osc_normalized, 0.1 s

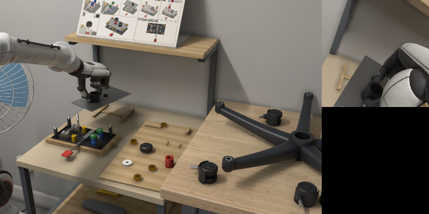R 666 62 151, 24 7 -97, 96 -19 22, 20, tips 22 38 176, 22 95 178, 9 64 89, -15 61 79, -31 60 72. Base. Camera -494 -785 785, 81 39 -44, 43 -90 1

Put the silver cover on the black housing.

[-0.023, -0.011, 0.007, -0.004, -0.003, 0.075, 0.92, 0.000, 0.000, 0.000, 0.000, 0.000, 0.000, 0.000, 0.000, 0.000, 0.000, 0.000, 0.000, 0.000, 0.000, 0.000, 0.000, 0.000, 0.000]
